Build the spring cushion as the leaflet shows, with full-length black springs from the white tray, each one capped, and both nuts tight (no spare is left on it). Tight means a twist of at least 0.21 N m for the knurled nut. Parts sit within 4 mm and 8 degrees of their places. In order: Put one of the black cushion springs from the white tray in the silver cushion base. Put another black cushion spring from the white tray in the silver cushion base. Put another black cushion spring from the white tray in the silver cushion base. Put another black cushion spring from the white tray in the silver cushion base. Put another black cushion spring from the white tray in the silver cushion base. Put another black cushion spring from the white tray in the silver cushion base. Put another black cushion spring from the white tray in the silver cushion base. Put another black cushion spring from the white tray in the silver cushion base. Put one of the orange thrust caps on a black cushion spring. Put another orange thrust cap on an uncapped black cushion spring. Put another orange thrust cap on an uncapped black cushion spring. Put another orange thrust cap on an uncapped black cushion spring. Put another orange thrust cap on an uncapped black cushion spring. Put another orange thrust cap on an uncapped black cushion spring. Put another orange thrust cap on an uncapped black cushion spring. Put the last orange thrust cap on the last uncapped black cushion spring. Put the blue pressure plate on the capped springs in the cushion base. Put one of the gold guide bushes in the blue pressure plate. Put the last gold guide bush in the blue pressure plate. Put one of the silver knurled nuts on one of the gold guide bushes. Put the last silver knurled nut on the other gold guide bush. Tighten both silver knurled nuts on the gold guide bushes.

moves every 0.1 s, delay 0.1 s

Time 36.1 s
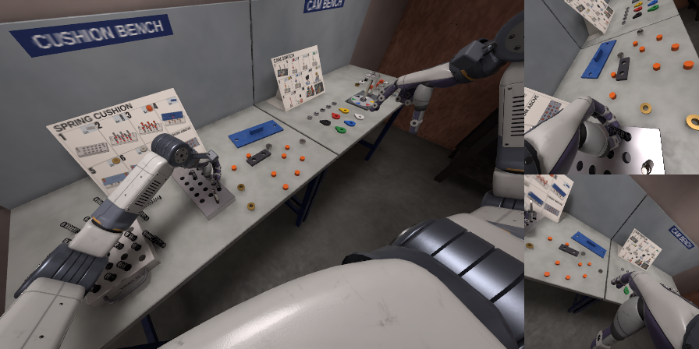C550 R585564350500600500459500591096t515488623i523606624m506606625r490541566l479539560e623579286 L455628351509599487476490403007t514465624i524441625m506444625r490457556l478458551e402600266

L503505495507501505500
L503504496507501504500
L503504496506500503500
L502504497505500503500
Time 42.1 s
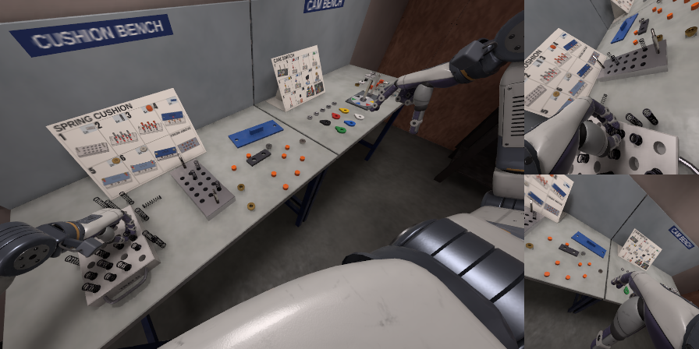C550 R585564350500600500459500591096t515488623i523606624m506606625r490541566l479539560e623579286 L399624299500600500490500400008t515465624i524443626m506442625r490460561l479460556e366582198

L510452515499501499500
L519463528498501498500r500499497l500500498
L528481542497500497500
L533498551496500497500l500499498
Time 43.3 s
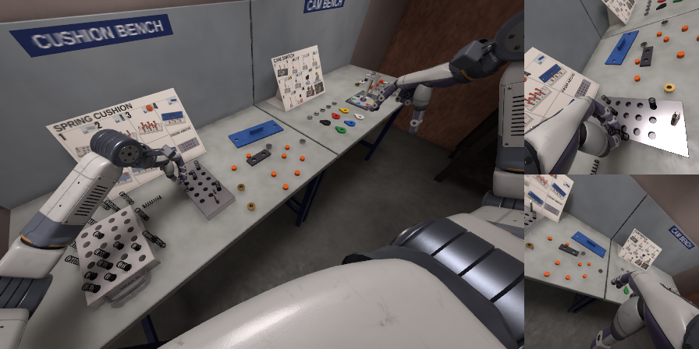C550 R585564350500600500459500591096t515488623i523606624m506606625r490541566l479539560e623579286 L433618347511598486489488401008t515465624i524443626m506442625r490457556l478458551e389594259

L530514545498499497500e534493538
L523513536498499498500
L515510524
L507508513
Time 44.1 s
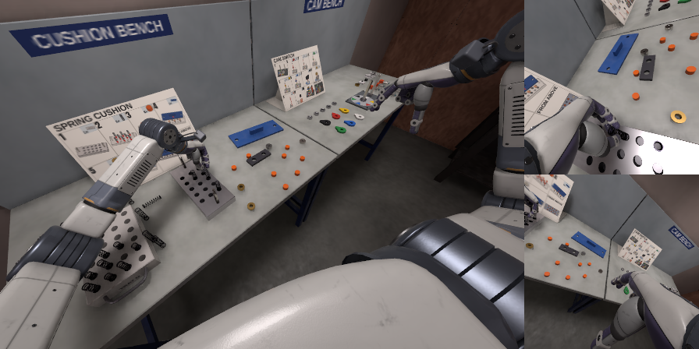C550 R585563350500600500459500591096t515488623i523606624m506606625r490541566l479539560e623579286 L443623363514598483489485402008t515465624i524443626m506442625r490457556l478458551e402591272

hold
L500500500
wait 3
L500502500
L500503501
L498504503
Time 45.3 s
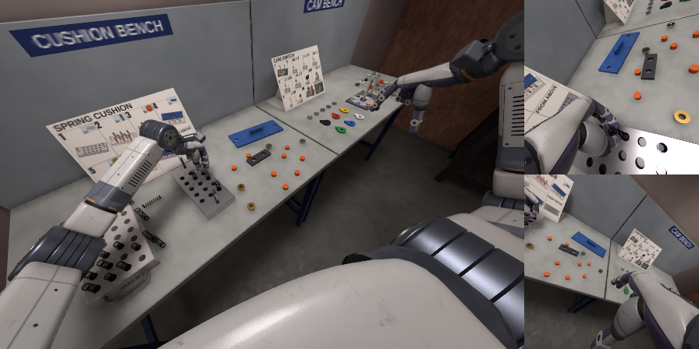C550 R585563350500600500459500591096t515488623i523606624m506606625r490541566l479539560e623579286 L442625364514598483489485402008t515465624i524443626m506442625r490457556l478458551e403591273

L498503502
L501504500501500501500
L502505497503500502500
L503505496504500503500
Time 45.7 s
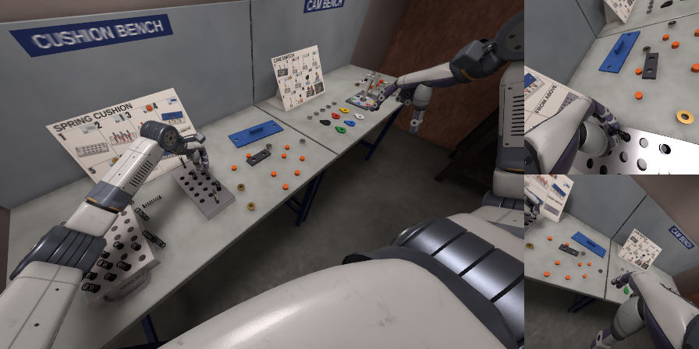C550 R585563350500600500459500591096t515488623i523606624m506606625r490541566l479539560e623579286 L442626364513598485489486402008t515465624i524443626m506442625r490457556l478458551e403592272

L503505495505501504500
L504504496505501504500
L504504496506501505500
L504504496506500505500
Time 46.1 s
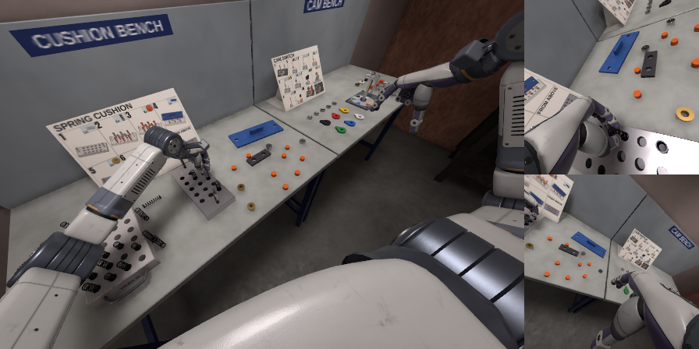C550 R585563350500600500459500591096t515488623i523606624m506606625r490541566l479539560e623579286 L443628363507599491489492401008t515465624i524443626m506442625r490457556l478458551e401594270

L503505496506500505500
L502505496505500504500
L502504497505501504500
L502504498
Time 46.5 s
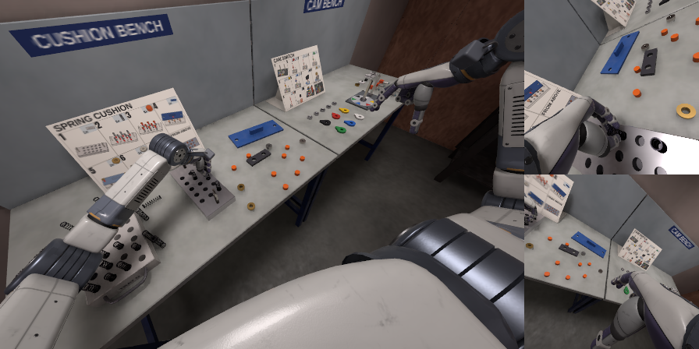C550 R585563350500600500459500591096t515488623i523606624m506606625r490541566l479539560e623579286 L444630362501600499489499401008t515465624i524443626m506442625r490457556l478458551e400597267

L501504499
hold
hold
L500501500t501492498i499506498m500504499
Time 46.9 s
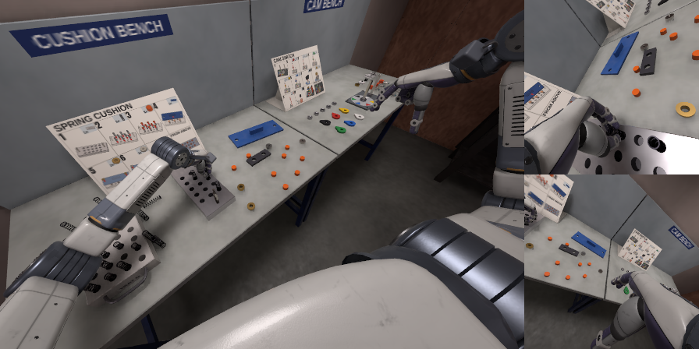C550 R585563350500600500459500591096t515488623i523606624m506606625r490541566l479539560e623579286 L444630362500600500488500401008t515465624i524443626m506442625r490457556l478458551e400597267

L500500500t500499500i500501500m500501500
Lt500502500i500498500m500498500
Lt500503500i500496500m500496500
Lt500507500i501489500m500492500r500501501l500501501
Lt500507500i499489499m500492500r500501502l500500503
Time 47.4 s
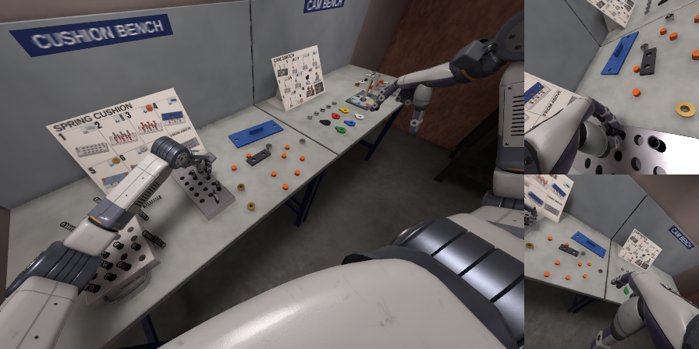C550 R585563350500600500459500591096t515488623i523606624m506606625r490541566l479539560e623579286 L444630362500600500488500401014t514468624i524440626m506438625r490457556l478458551e400597267

Lt500504500i499494499m500496500r500502506l500501504
L500499500i499499500r500501504l501503504
L499487498i500501500r500501506l501502505
L497470494500502500500i500501500r500501505
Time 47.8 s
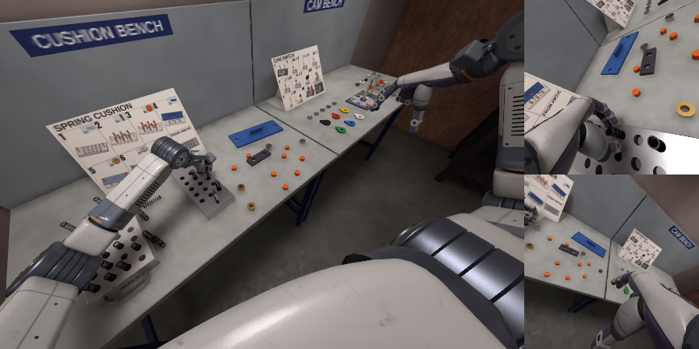C550 R585563350500600500459500591096t515488623i523606624m506606625r490541566l479539560e623579286 L444630362500600500488500401026t514474624i523432626m506433625r490459561l478461556e400597267

L490463481500508500500
L482469464500515500500l500500502
L476481451500519500500r500500501
L475490446500521500500e460495456
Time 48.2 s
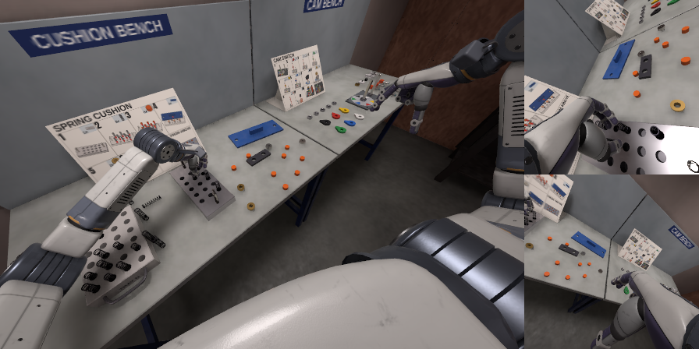C550 R585564350500600500459500591096t515488623i523606624m506606625r490541566l479539560e623579285 L439618353500600500476500403026t514474624i524433625m506433625r490460565l478461559e389594260

L474497445499522500500
L475500445499522500500
L475502445499522499500
L475502445499522499500
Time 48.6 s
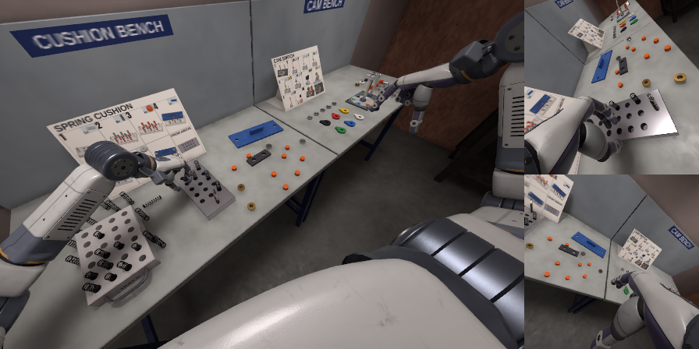C550 R585564350500600500459500591096t515488623i523606624m506606625r490541566l479539560e623579286 L430617332499600500450500413026t514474624i524433625m506433625r490460566l478461560e377592242

L473503445499523499500
L474504445499522500500
L474505445500522500500
L475504446500522500500
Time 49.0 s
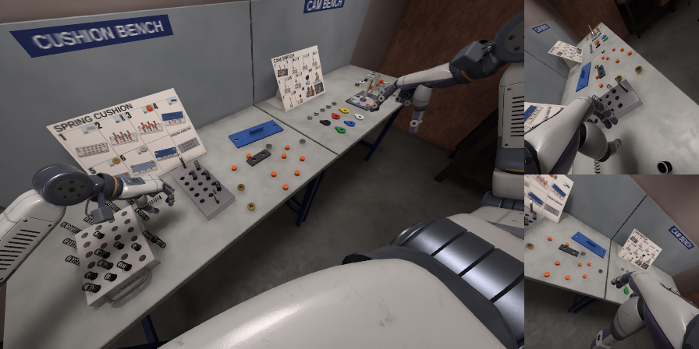C550 R585564350500600500459500591096t515488623i523606624m506606625r490541566l479539560e623579286 L420618312499600500428500431026t514474624i524433625m506433625r490460566l478461560e368588222

L474505446499522499500
L474505445499522499500
L476506449499521499500
L478506454499519500500
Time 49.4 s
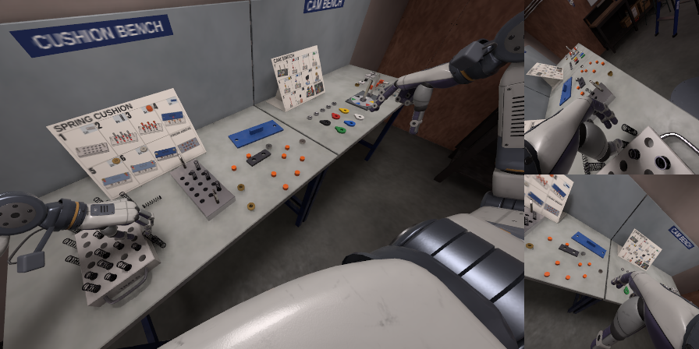C550 R585564350500600500459500591096t515488623i523606624m506606625r490541566l479539560e623579286 L411620291500600501411500454026t514474624i524433625m506433625r490460566l478461560e365581204

L483507465499514500500
L488507476499510500500
L494505487
L497503495
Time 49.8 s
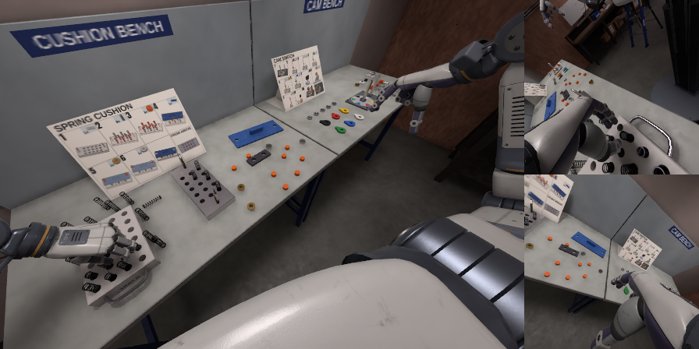C550 R585564350500600500459500591096t515488623i523606624m506606625r490541566l479539560e623579286 L405622279500600500404500470026t514474624i524433625m506433625r490460566l478461560e364576196

hold
L500501500500500500500
hold
L500500500
hold
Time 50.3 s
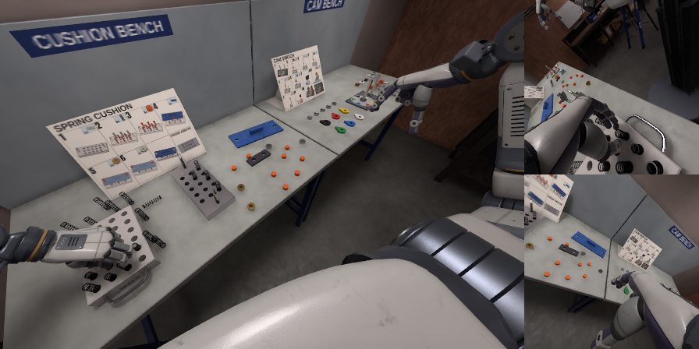C550 R585564350500600500459500591096t515488623i523606624m506606625r490541566l479539560e623579286 L404622278500600500404500471026t514474624i523433625m506433625r490460566l478461560e364575195

hold
L500505500
L500510500
L500513500
L500512500t501495500i500505500m500505500
L500509500
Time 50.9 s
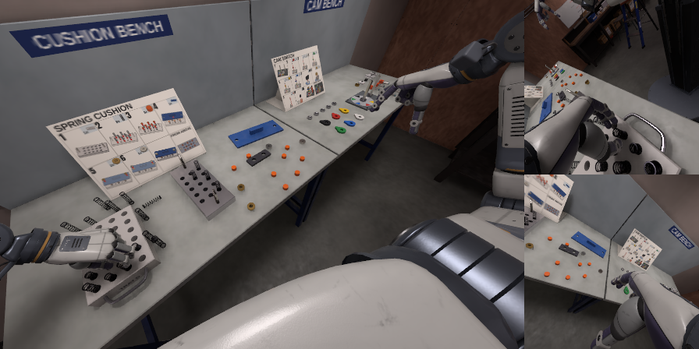C550 R585564350500600500459500591096t515488623i523606624m506606625r490541566l479539560e623579286 L404626278500600500404500471025t514473624i523433625m506433625r490460566l478461560e365577195

L500507500t500495500i500505500m500505500
Lt500495500i500505500m500505500
Lt500496500i500505500m500505500
Lt500495500i500505500m500505500
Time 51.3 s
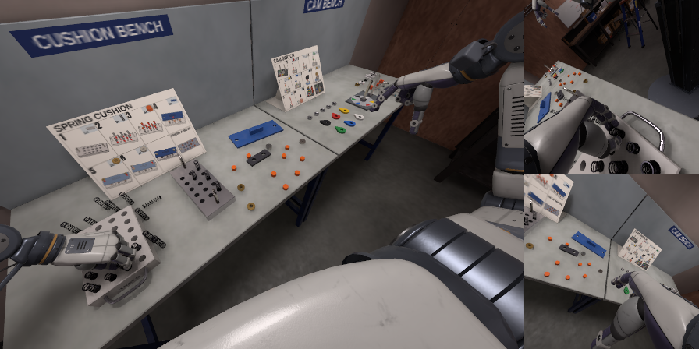C550 R585564350500600500459500591096t515488623i523606624m506606625r490541566l479539560e623579286 L404628278500600500404500471012t515467625i524439626m506440625r490460566l478461560e365577195

Lt500499500i500501500m500501500
Lt501493498i499503499m500502499r500500499l501500499
Lt501487495i499505497m500504497r500500497l501500497
Lt501485494i499507497m500506496
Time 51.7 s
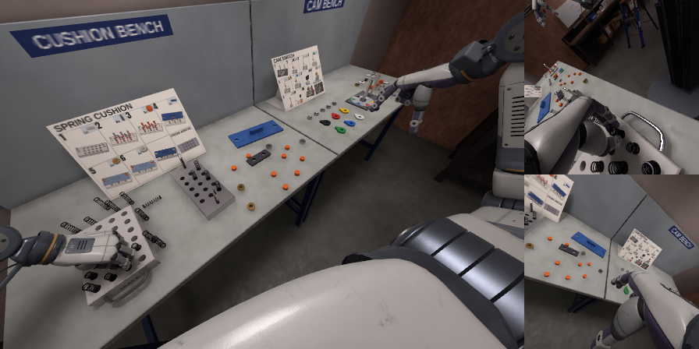C550 R585564350500600500459500591096t515488623i523606624m506606625r490541566l479539560e623579286 L404628278500600500404500471010t515466625i524441626m506441626r490460565l479461559e365577195

Lt501486495i499508497m500506497r500500497l501500497
Lm500507498r500500497l501500497
L500491500t501487496r500500497
L500475500t501491498i498506498m500505498r500500497l500500498
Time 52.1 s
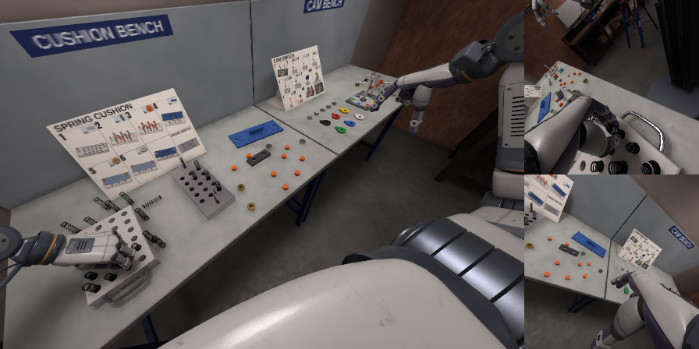C550 R585564350500600500459500591096t515488623i523606624m506606625r490541566l479539560e623579286 L404628278500600500404500471008t515464624i524441625m507442625r490460561l479461555e365577195

L502460504r500500497l500500498
L506453511499499500500l500500498
L513461524498498501500m499504498r500499498l500499498
L521477539496496501500
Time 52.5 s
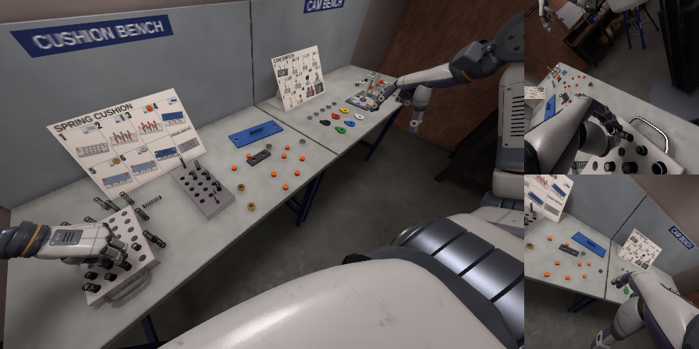C550 R585564350500600500459500591096t515488623i523606624m506606625r490541566l479539560e623579286 L406614281500600500405500470009t516465624i524441625m507442625r491460558l479461553e364577201

L527494549495495502500e506522564
L529503554495495502500t500490497r499499499l500499499
L529506554496495502500
L529509552496494502500t500488496i499507498m500504498r499499499l500499499
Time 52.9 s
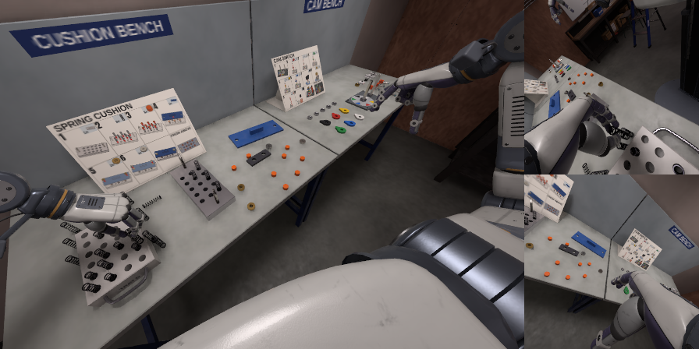C550 R585564350500600500459500591096t515488623i523606624m506606625r490541566l479539560e623579285 L415611298498600493407496465008t515465624i524441625m506443625r490459557l478459551e368584225

L529510552497494502500t501486496i499508498m500505498r500498499
L529511552497494502500t501486495
L528511552497495502500m500506497
L528512552496495502500
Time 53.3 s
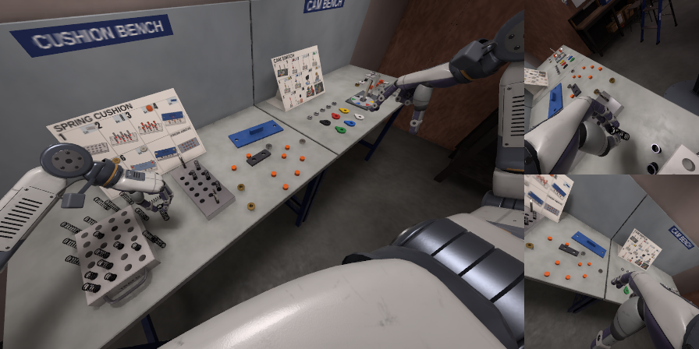C550 R585564350500600500459500591096t515488623i523606624m506606625r490541566l479539560e623579286 L426614318496599488410492458008t515464624i524441626m506442625r490457556l478458551e377587247

L528512552496495501500
L528513552496494501500
L526513549497494501500
L522512542498495501500
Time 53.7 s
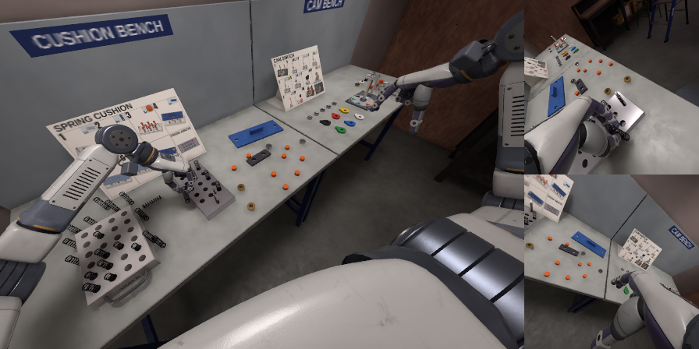C550 R585564350500600500459500591096t515488623i523606624m506606625r490541566l479539560e623579286 L437619337496598481413487453008t515464624i524441626m506442625r490457556l478458551e390587265

L517511533499497501500
L511510522499498501500
L506508512
L502505505t500491498i498507498m500504499
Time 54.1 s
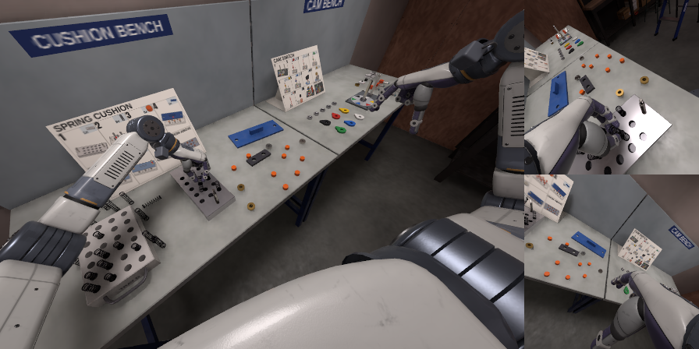C550 R585564350500600500459500591096t515488623i523606624m506606625r490541566l479539560e623579286 L443623348495597478415484450008t515464624i524441626m506442625r490457556l478458551e399585274

hold
Lt500491497
Li499506498
hold
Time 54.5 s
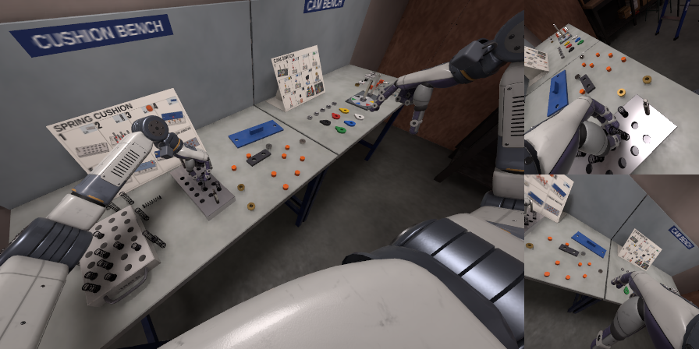C550 R585564350500600500459500591096t515488623i523606624m506606625r490541566l479539560e623579286 L444623349495598478415485450008t515465624i524441626m506442625r490457556l478458551e399585274

hold
hold
L500501500
L501502501
L501503502
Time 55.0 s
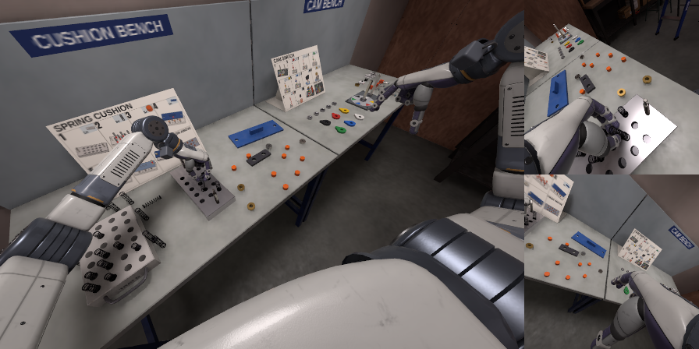C550 R585564350500600500459500591096t515488623i523606624m506606625r490541566l479539560e623579286 L444624349495598478415485450008t515465624i524441626m506442625r490457556l478458551e399585274

L501504504
L501504505
L501503505
L501502505
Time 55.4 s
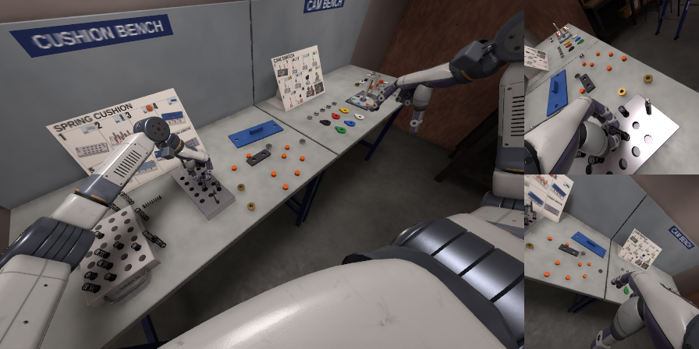C550 R585564350500600500459500591096t515488623i523606624m506606625r490541566l479539560e623579286 L444625351495598478415485450008t515465624i524441626m506442625r490457556l478458551e401585275

L501502505
L501503503501499500500
L500504500502500499500
L499505497504500499500
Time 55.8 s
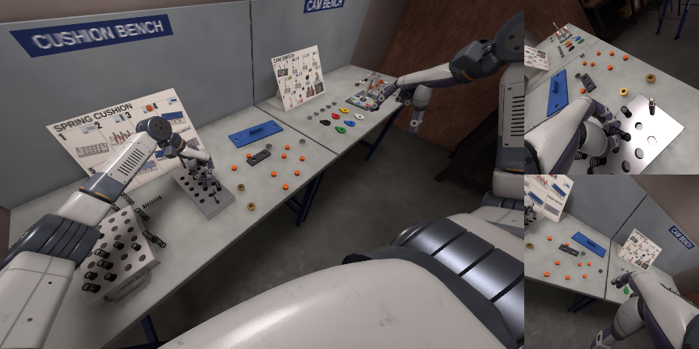C550 R585564350500600500459500591096t515488623i523606624m506606625r490541566l479539560e623579286 L444626352495598479415485449008t515465624i524441626m506442625r490457556l478458551e402586275

L499504495505500499500
L499504494506500499500
L499504494507501498500
L498505494507501498500e487507485
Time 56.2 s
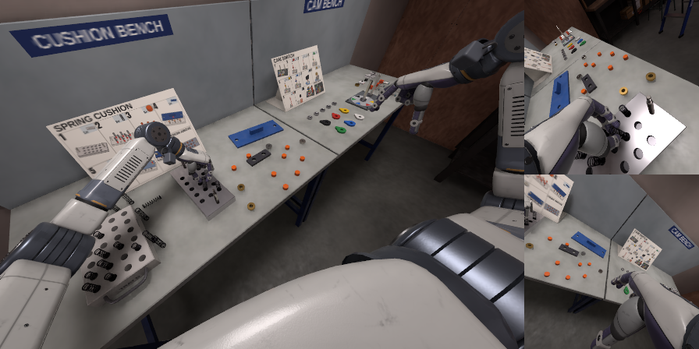C550 R585564350500600500459500591096t515488623i523606624m506606625r490541566l479539560e623579286 L444628351497599485415490449008t515465624i524441626m506442626r490457556l478458551e398589271

L499504494507500498500
L499504494507500498500
L500504495507500498500
L499504496507501499500
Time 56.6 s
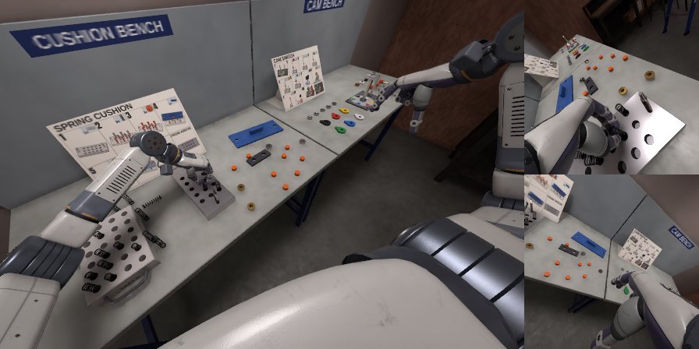C550 R585564350500600500459500591096t515488623i523606624m506606625r490541566l479539560e623579286 L444629349499600495414497448008t515465624i524441626m506442625r490457556l478458551e394592265

L499504498t502491498m500504498
L500504499
hold
L500502500t501490496i499507497
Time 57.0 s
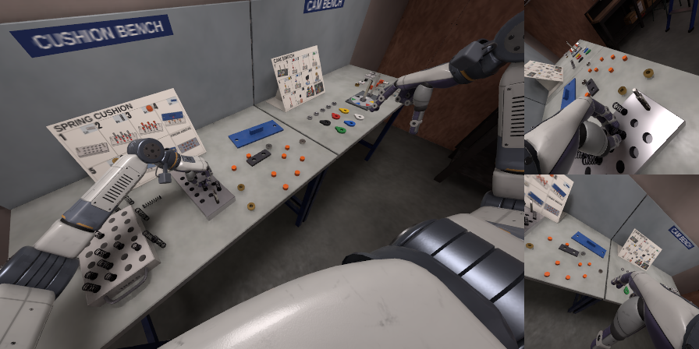C550 R585564350500600500459500591096t515488623i523606624m506606625r490541566l479539560e623579286 L444630348500600500414500449008t515466625i524441626m506443625r490457556l478458551e393594264

Lt501488496m500504498
Lt501487496i498508497m500505498
Li498507498
Lt501494498i499503499m500502499
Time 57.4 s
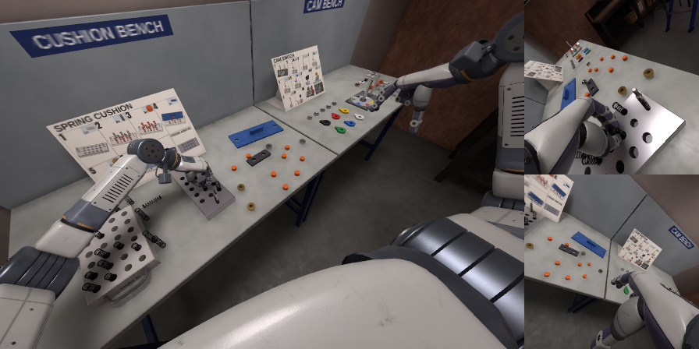C550 R585564350500600500459500591096t515488623i523606624m506606625r490541566l479539560e623579286 L443631348500600500414500449008t515465624i524442625m506443625r490457556l478458551e393594263

L500500500t500501500i501500500m500499500
Lt500503500i500498500m500497500
Lt500504500i500496500m500495500
Lt500507500i500492500m500491500r500501502l500501501
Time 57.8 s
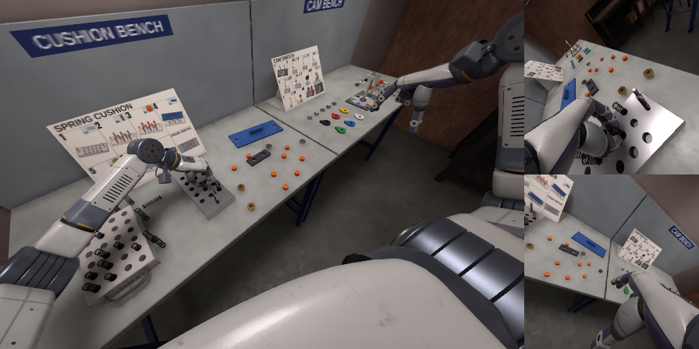C550 R585564350500600500459500591096t515488623i523606624m506606625r490541566l479539560e623579286 L443631348500600500414500449012t515468624i524440625m506441625r490457556l478458551e393594263

Lt500505500i500493500r500502506l501502505
Li499496500m500496500r500501505l500501504
L500495499r500501503l500501503
L499481498500499500500r500500502l500500502
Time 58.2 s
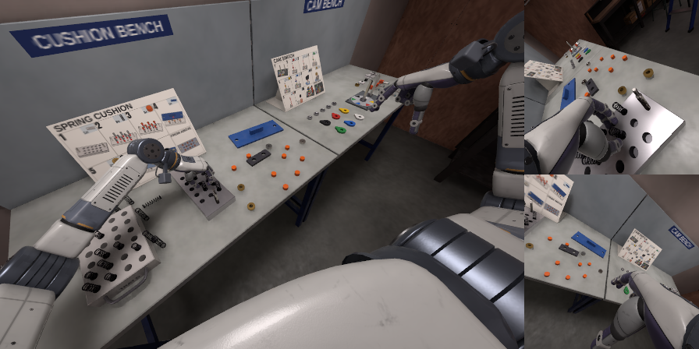C550 R585564350500600500459500591096t515488623i523606624m506606625r490541566l479539560e623579286 L443631348500600500414500449025t515473624i524433625m506433625r490459561l478460555e393593263

L494468492501497500500r500500502
L484465480501494500500r500500502l501500502
L474473466500491500500r500500502
L468484457499489499500r500500502l500500502
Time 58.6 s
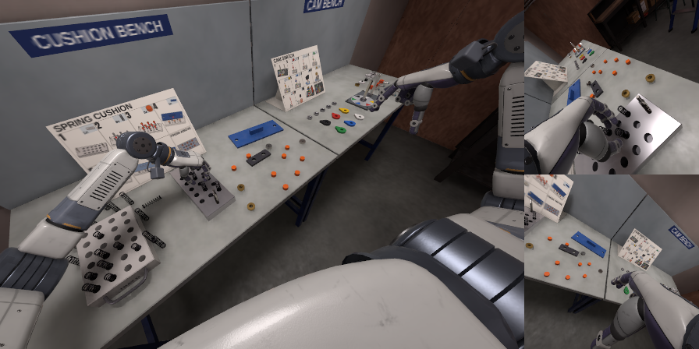C550 R585564350500600500459500591096t515488623i523606624m506606625r490541566l479539560e623579285 L440620344499600501417500445025t515473624i523433625m506433625r490459563l479461557e385590258

L465492454499487499500r500500502l500500502
L465497453500487500500
L466500454500487500500r500501501
L465502453499487500500
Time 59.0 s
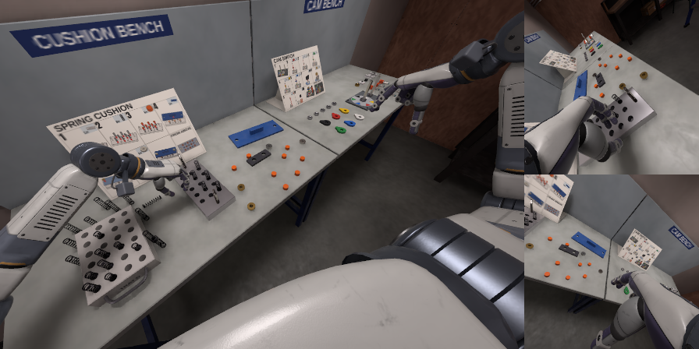C550 R585564350500600500459500591096t515488623i523606624m506606625r490541566l479539560e623579286 L427617327500600501427501432025t515473624i523433625m506433625r490459565l478461559e374590237

L465503453499487500500
L465503453499487500500
L466504454500488500500
L465504454500487500500
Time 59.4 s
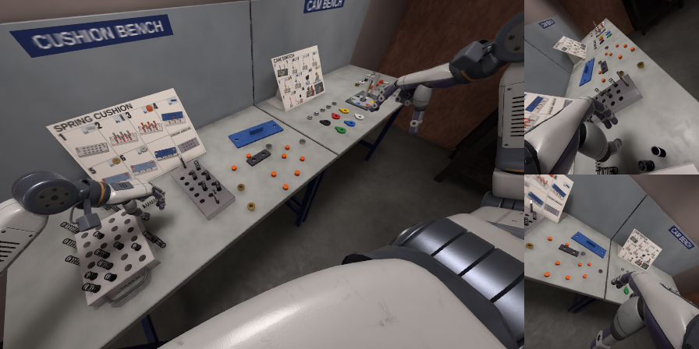C550 R585564350500600500459500591096t515488623i523606624m506606625r490541566l479539560e623579286 L414618309500600501440500420025t515473624i523433625m506433625r490460566l478461559e367585214

L465505454500487500500
L465505454499487500500
L468506456499488500500
L471505461499490500500
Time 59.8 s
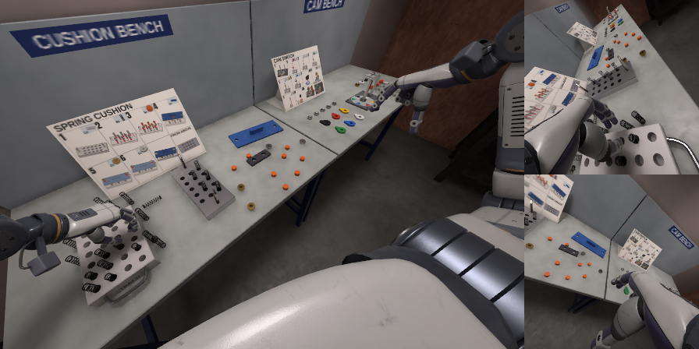C550 R585564350500600500459500591096t515488623i523606624m506606625r490541566l479539560e623579286 L400620292500600501454500411025t515473624i523433625m506433625r490460566l478461559e364570190

L476506468500491500500
L483506478500494500500
L490506486500496500500
L495504494
